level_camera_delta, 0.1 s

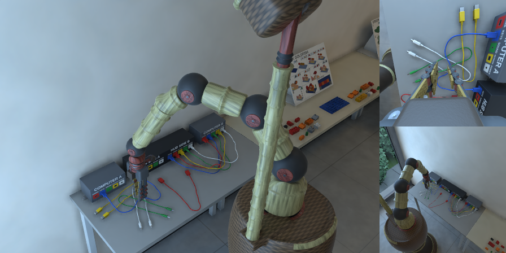R -192 1336 1246, 0 100 1, -73 -1 69, 27. Base. Camera 1423, 2 61 79, 100 -3 0

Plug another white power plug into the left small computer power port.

R500500482500481500500 B500500500
